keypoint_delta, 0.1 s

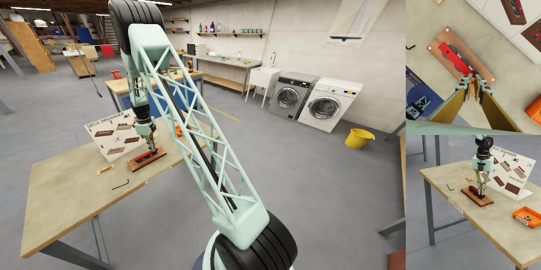R -372 692 736, 0 100 0, 15 0 99, 8. Base. Camera 769, 0 61 79, 100 0 0

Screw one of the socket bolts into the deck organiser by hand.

R501500500497500508503500491 B500500500
